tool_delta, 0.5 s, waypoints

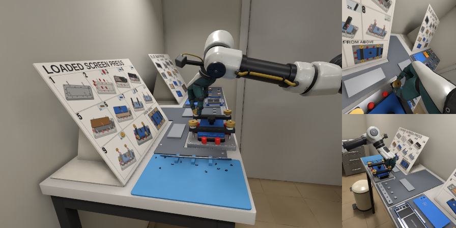R 77 180 589, -1 100 0, -33 -1 95, 9, tips 13 30 124, 15 64 125, 7 45 63, -10 43 56, -22 42 51. Base. Camera 240, -2 31 95, 100 6 0

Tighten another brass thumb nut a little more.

R500500498500500495505t500497500i500502500m500500501r500500500l501499501 B500500500
